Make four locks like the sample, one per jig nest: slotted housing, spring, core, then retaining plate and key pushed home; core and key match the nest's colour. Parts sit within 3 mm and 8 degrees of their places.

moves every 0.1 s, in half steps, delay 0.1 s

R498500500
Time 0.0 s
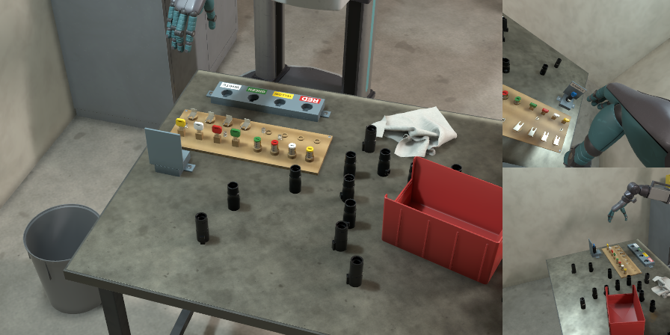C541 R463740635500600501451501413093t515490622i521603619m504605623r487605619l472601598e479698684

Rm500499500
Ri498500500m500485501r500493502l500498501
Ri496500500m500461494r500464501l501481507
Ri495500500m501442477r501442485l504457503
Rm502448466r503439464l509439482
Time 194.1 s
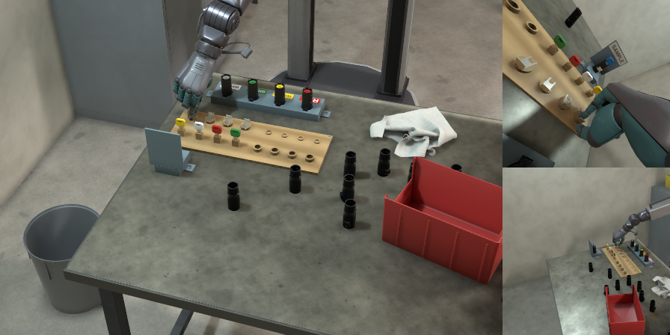C541 R456794640476597510464500407000t515534622i516562622m506536587r491532578l482532570e486737683

Ri500501500
Rt500505500i501497500
Rt500505500i500497500
Rt500505500i499500500
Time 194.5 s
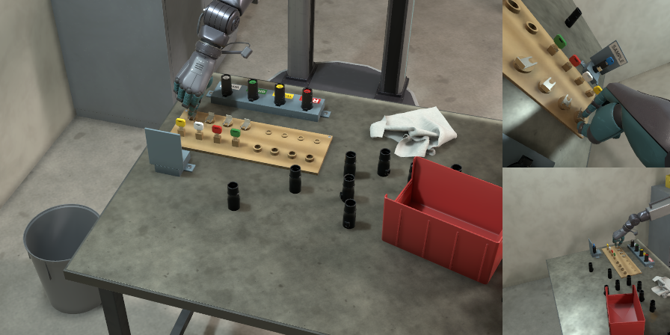C541 R456794640476597510464500407000t515539623i516563622m506536587r491532578l482532570e486737683

Ri500498500
Ri501496499
hold
Ri500497500
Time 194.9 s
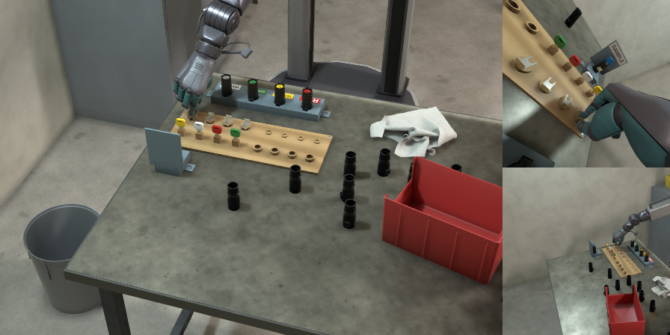C541 R456794640476597510464500407000t516540623i516560622m506537587r491532578l482532570e486737683

Ri499505501
Ri499505501
Ri500501500
Ri501496499
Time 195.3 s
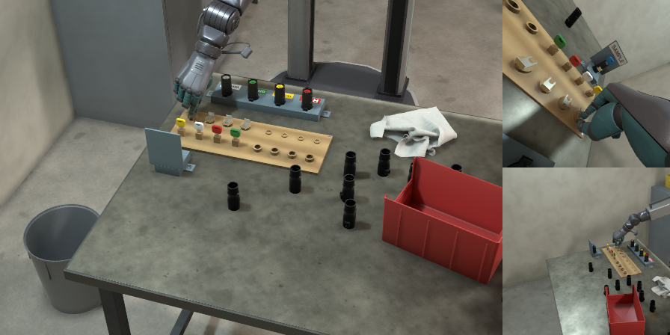C541 R456794640476597510464500407000t516540623i516563622m506537587r491532578l482532570e486737683

Ri500497499
Ri499503501
Ri499505501
hold
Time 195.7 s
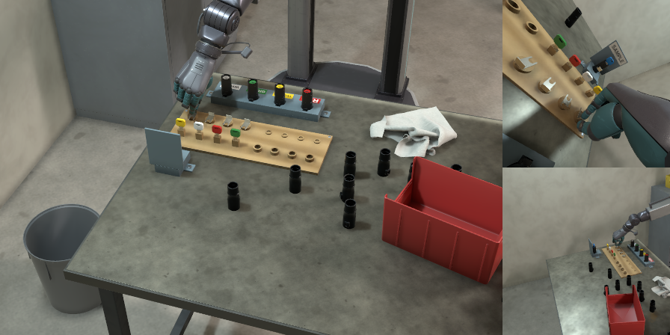C541 R456794640476597510464500407000t516540623i516561622m506537587r491532578l482532570e486737683

Ri500499500
Ri501496499
Ri501495499
hold
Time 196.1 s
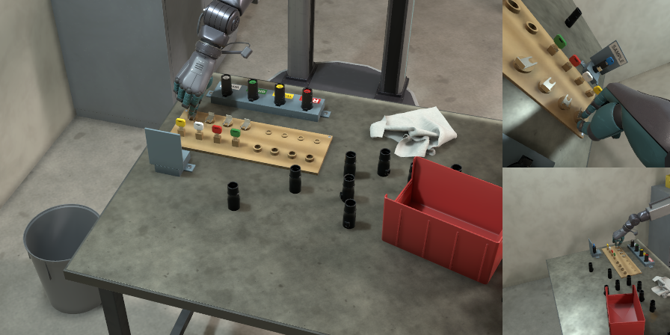C541 R456794640476597510464500407000t516540623i516559622m506537587r491532578l482532570e486737683

Ri499504501
hold
Ri499503501
Ri500498500
Rt500498498i501496499
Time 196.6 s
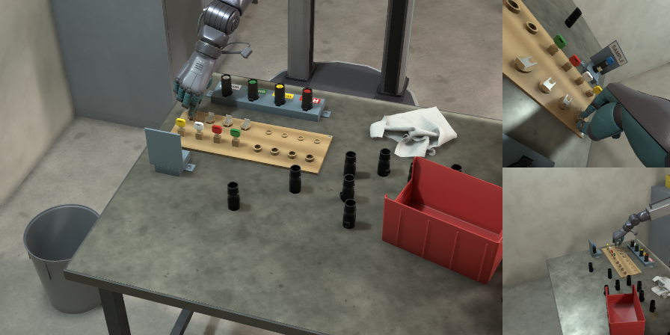C541 R456794640476597510464500407000t516540623i516563622m506537587r491532578l482532570e486737683

Rt499494499i500499500
hold
hold
hold
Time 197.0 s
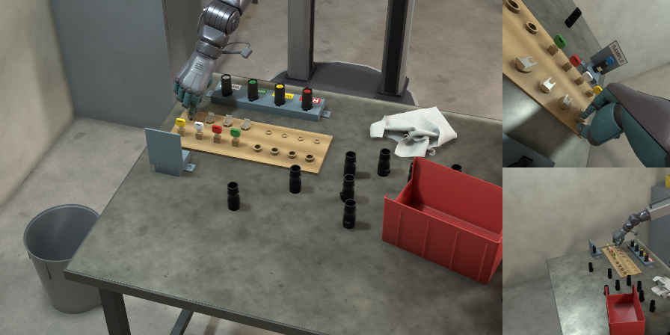C541 R456794640476597510464500407000t515534623i516562622m506536587r491532578l482532570e486737683

hold
Rt500505500i500498500
Rt500507499i500495499
Ri500495499
Rt500506500i501495499
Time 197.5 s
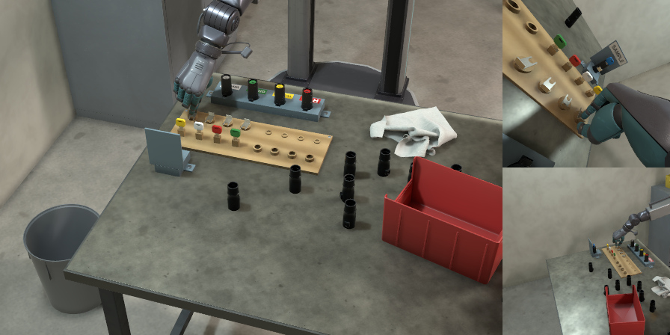C541 R456794640476597510464500407000t515539622i516558621m506536587r491532578l482532570e486737683

Ri501496499
Ri501496499
Rt500505498i500496499m500499499r500499499
Rt501508496i501494498m500498496r500499496l501500497
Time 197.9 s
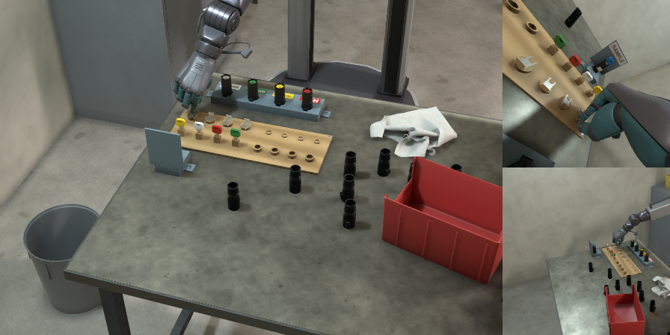C541 R456794640476597510464500407000t515540623i517554621m506537587r491532578l482532570e486737683

R500498500l501499496
R500486500t501508497m500498496r500499496
R502472502t500508497m501498496r500499496l501499496
R513464517500502500500m501498496r500499496
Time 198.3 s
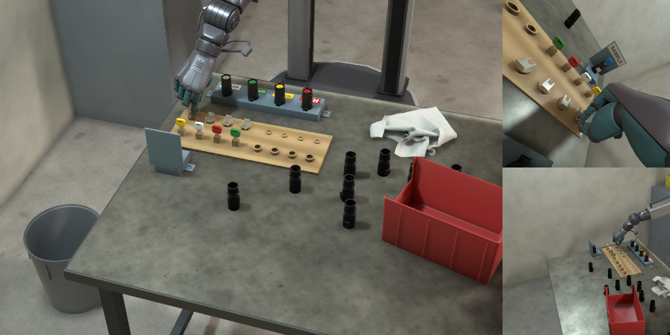C541 R456791640476597510464500407000t515540622i518553620m506536585r492530574l483531566e486735684

R526460535498504500500m501498496r500499496l501500497
R539454554498504500500m500498496r500499496l501500498
R547446566498506500500
R552444571498506502500
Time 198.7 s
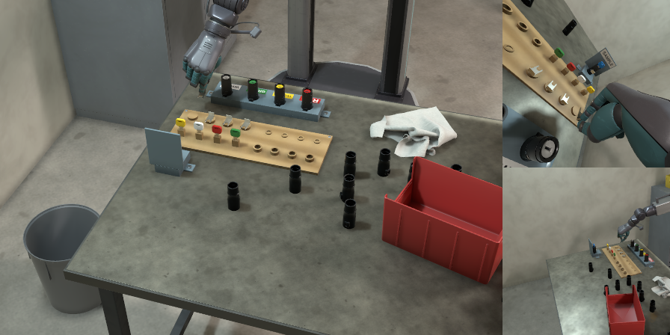C541 R464780651476597509461498408000t515540622i518553620m506535583r492529570l483531562e494726695

R554454573498506502500m500498496r500500497
R558476577498506500500
R558502575498506500500
R543538556498504500500m501499496
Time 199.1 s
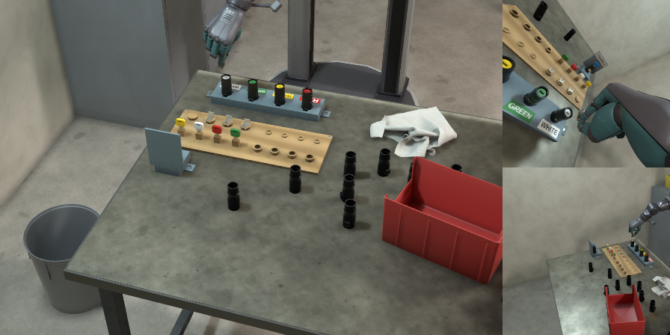C541 R476775667475596507457495410000t515540622i518553620m506535582r492529569l483531561e507721712

R526566531
R506560502
R497538484t500507498m500499496
R495518484
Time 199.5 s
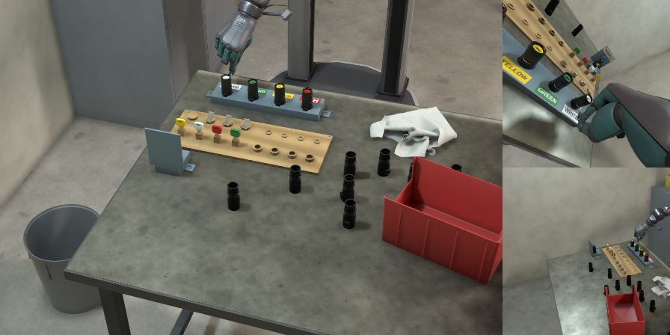C541 R478786670475596507456495410000t515541622i518553620m507535579r492529569l483531561e510730714

hold
hold
hold
R498502496500502500500
R496506492502506500500
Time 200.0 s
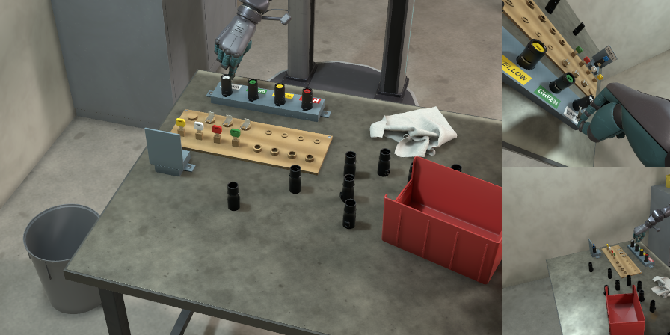C541 R478787669475596507456495410000t515541622i518553620m506534578r492529569l483531561e510731713

R496506492502506500500
R498504494
R498504496
R498506496
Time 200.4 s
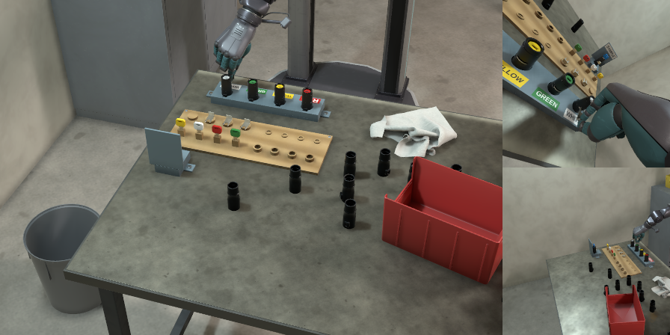C541 R478788668475596509454496411000t515541622i518553620m506534578r492529569l483531561e510732711

R496504494
R495500490
R495496490
hold
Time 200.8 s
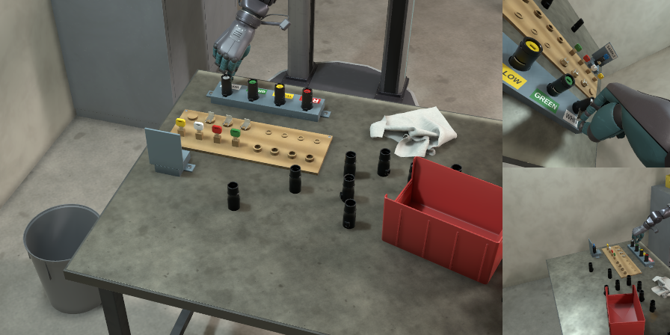C541 R477788666475596509454496411000t515541622i518553620m506534578r492529569l483531561e509732709

hold
Rt500503499i500497499m500500499r500500499l501500500
Rt501498500i500499500m500500501r500499500
Rt501499499i501500500m500500501r499500500
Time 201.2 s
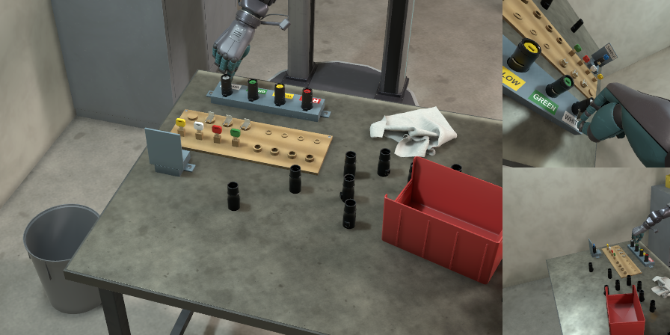C541 R477788666475596509454496411000t515540623i517554620m506535577r492529569l483530561e509732709

Rt502499499m500499500r500501500
Rt501498499m500500499
Rt501497500r500500499
Rt499495501i499500500
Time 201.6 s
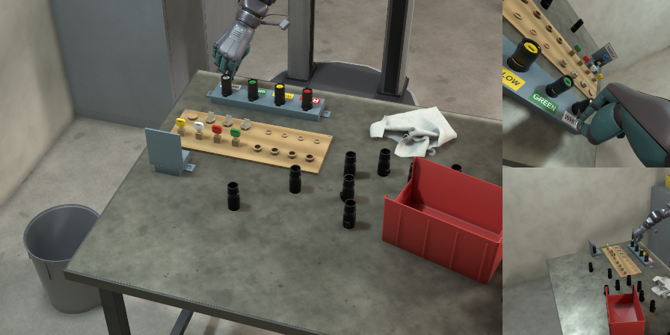C541 R477788666475596509454496411000t517537622i518553620m506534577r492530570l484530561e509732709

Rt498494501
Rt498495501
Rt498496501
Rt499498500
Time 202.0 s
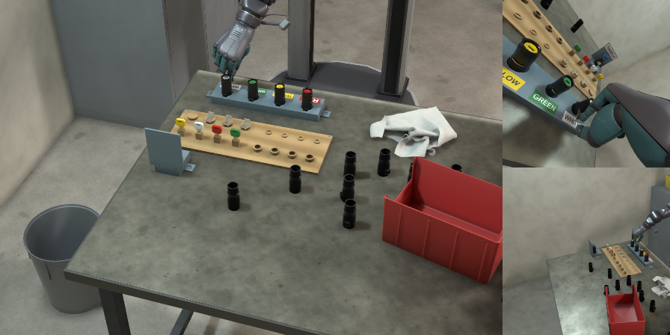C541 R477788666475596509454496411000t514530623i517553620m506534577r492529570l484530561e509732709

hold
hold
R500488506494494500500
R503478512488488499500
R505484518480482499500
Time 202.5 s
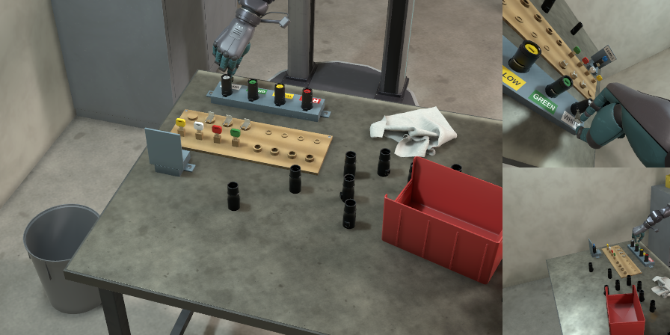C541 R478785667475597504457492410000t514530623i517554620m506534577r492529570l484530561e509730713

R505498518474480499500
R503504520472478501500
R501506518474478501500
R499514510478482501500
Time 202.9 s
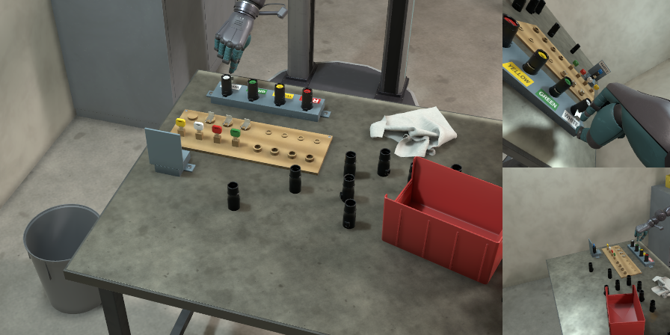C541 R479785671476595481473475407000t514530623i517554620m506534577r492529570l484530561e507735726

R496522504482486501500
R496524500484486501500
R494516492488490501500
R491506482
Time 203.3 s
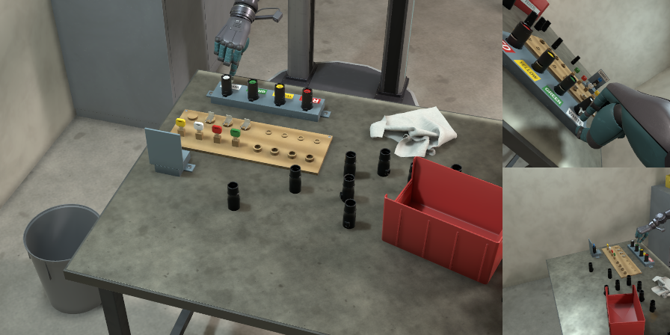C541 R478789670478592468481464409000t514530623i517554620m506534577r492529570l484530561e503742731

R493500478
R495500478
R495500486
hold
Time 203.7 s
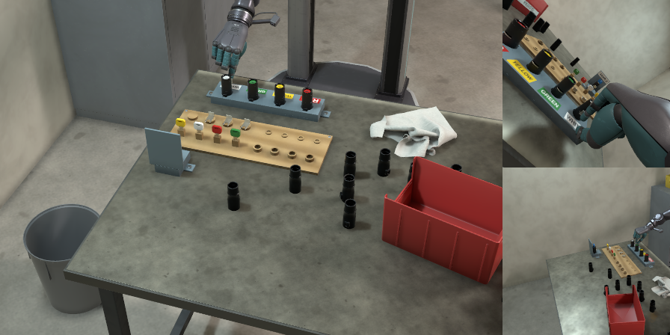C541 R477789666478592467482463409000t514530623i517553620m506534577r492529570l484530561e502742727

hold
hold
hold
R503482510t501505499i499508502m500502508r500501503l499502510
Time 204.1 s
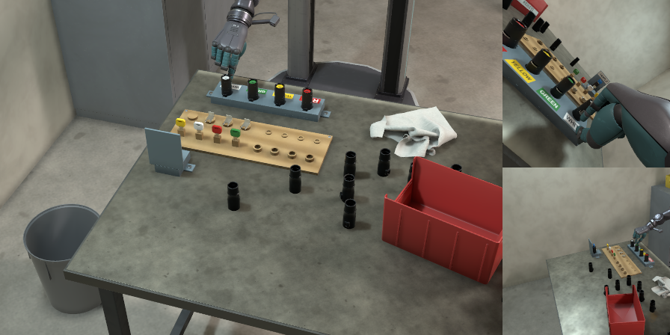C541 R477789666478592467482463409000t514530623i517553620m506534577r492529570l484530561e502742727

R505460514t501503499i498511502
R498444494506502500500i499508501m500502507r500501503l499502508
R488436467512506499500m500501504r499501503l500501502
R481448439520510499500i500499500r499501503l500501502
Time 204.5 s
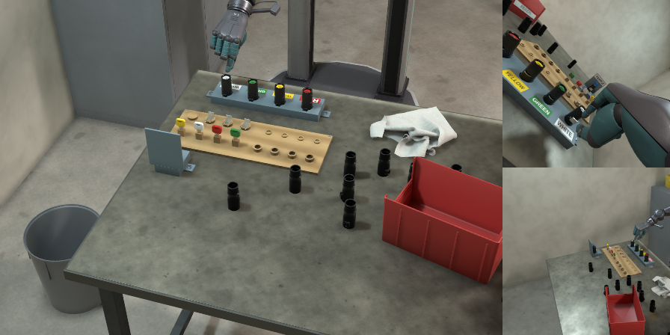C541 R477778665478593472480467408001t515533622i516562622m506536585r492531575l482532569e502732725

R474468419526512501500i500499500
R467498412530514502500r500500502
R468524416528514501500
R472548423524512501500
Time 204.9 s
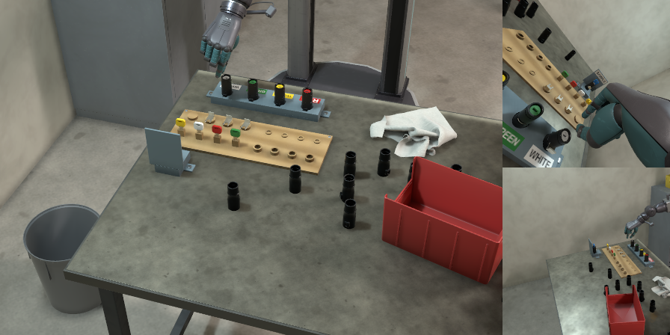C541 R471777649476597494471487405001t515533622i516561622m506537587r491531578l481532571e498726700

R479562433522510501500
R483562447518508499500
R486548463512506499500
R493528480506502500500
